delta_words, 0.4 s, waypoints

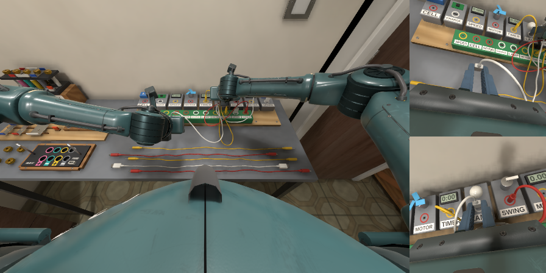R 76 402 535, 1 71 71, 100 0 -1, 16. L -113 369 348, 2 70 71, 100 -1 -2, 16. Base. Head 0 52. Camera 471, 0 79 62, 100 0 0

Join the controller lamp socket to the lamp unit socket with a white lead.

R down 19 near 2 tipaway 0 close 16 L right 0 close 16 B500500500
